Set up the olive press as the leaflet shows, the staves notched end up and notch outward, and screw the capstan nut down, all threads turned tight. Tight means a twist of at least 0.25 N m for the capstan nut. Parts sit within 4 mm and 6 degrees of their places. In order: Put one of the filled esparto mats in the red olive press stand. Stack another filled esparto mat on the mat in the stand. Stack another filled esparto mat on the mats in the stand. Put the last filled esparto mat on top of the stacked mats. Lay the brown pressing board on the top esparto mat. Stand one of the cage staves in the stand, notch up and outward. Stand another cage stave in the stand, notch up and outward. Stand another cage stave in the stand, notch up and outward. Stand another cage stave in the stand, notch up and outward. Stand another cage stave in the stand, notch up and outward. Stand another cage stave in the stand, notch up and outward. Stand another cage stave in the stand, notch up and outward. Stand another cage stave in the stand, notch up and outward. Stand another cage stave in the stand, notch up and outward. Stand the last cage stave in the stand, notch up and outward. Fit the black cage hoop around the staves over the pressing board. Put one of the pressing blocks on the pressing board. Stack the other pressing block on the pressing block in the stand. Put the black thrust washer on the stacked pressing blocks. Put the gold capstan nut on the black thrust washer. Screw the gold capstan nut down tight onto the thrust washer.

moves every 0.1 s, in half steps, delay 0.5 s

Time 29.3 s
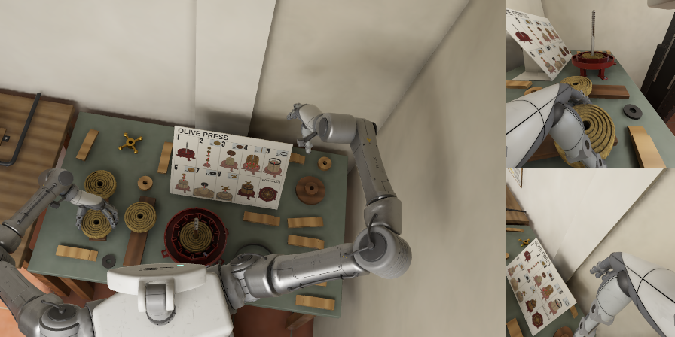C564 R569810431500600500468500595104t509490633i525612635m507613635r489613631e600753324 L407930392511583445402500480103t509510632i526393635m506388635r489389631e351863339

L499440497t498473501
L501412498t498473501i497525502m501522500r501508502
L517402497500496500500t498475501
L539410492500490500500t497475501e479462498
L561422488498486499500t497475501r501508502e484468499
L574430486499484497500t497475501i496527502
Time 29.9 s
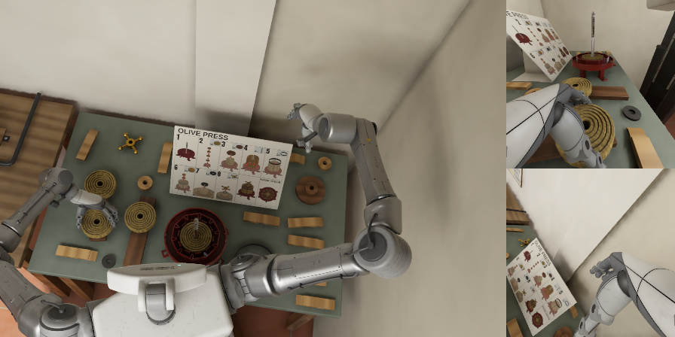C564 R569810431500600500468500595104t509490633i525612635m507613635r489613631e600753324 L407926392511583445402500480104t509509632i526391635m506386635r488388631e349861338

L581432486499482497500t497475501
L584432486501482498500t497475501
L584434486501482498500t497475501
L583434483499480497500t496476501i496527503r502508502
L583432483499480497500t496476501
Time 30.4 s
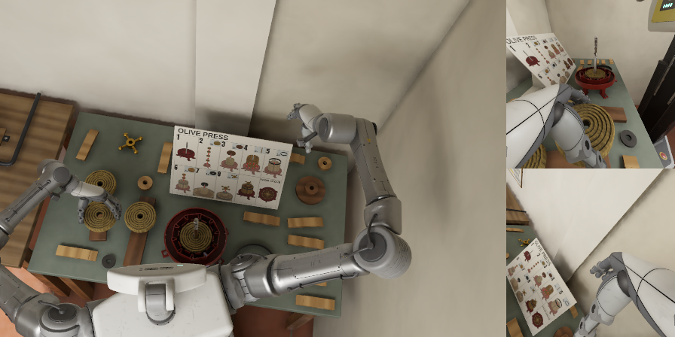C564 R569810431500600500468500595104t509490633i525612635m507613635r489613631e600753324 L419902390516583447404500471104t509509633i526391634m506386634r489387631e344851337

L582434485501482498500t496476501
L584434486501482498500t496476501m501523501e516472534
L582434485499482497500t496476501
L582436485501482498500t496476501
L585440484501482498500t495476501m502524500
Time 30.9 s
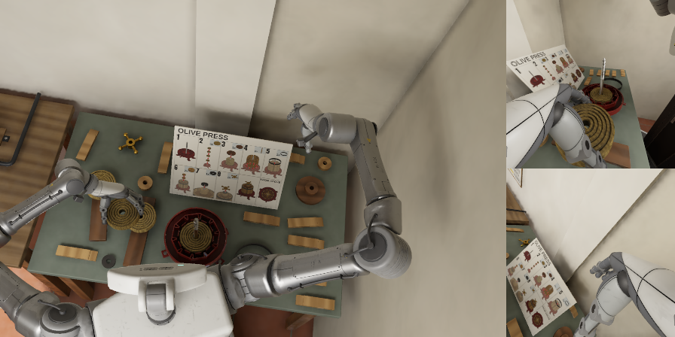C564 R569810431500600500468500595104t509490633i525612635m507613635r489613631e600753324 L440886387524583450410500457104t509509633i526391634m506386634r489387632e344846341

L590454483501486498500t495476501i496528502
L596472482501492498500t495476501
L600486483501496498500t495477501
L603498482t495477501
L592504484t495477501
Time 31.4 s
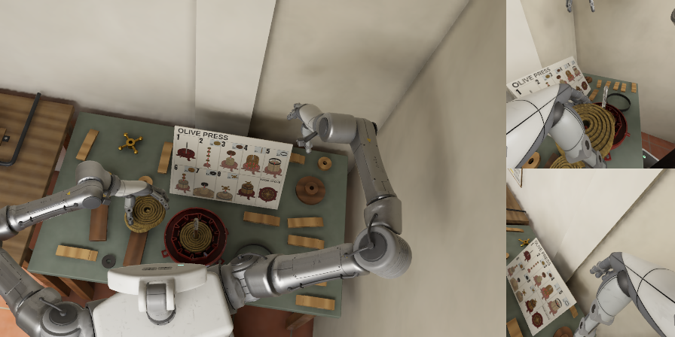C564 R569810431500600500468500595104t509490633i525612635m507613635r489613631e600753324 L462869384531583454418500443104t509509633i526390634m506386635r489387632e350839351

L571504487t495477501
L543502490t495477501
L516500494t495477501
L502498497t494477501
Lt494477501r502508501
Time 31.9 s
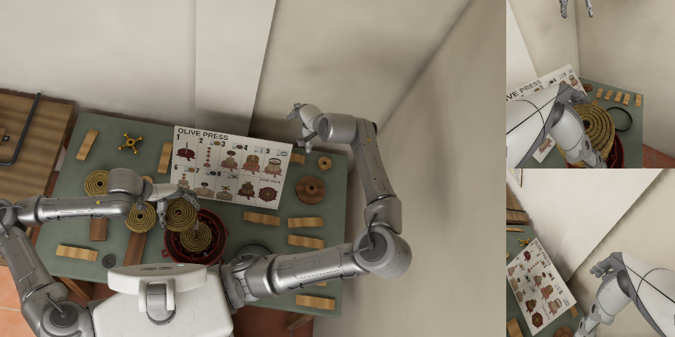C564 R569810431500600500468500595104t509490633i525612635m507613635r489613631e600753324 L489865380534583456421500439104t509509633i526391634m507386635r489387632e368842367

Lt494477501i495528503
Lt494478501
L499500497t494478501
L499506497503500502500t494478500i495529502
L499514497505500503500t494478500
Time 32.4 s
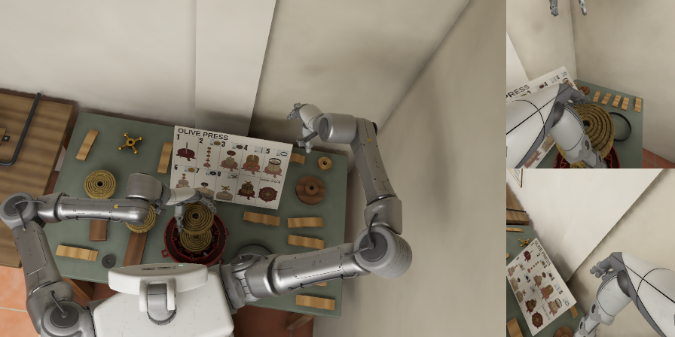C564 R569810431500600500468500595104t509490633i525612635m507613635r489613631e600753324 L497865379534583456421500439104t509509633i526391634m507386635r489387632e373843369

L501520496t494478500
L499528494t494478501i496527503
L498550496t493479500
L498572496t493479500i496529502
L498586496t493479501r501508501
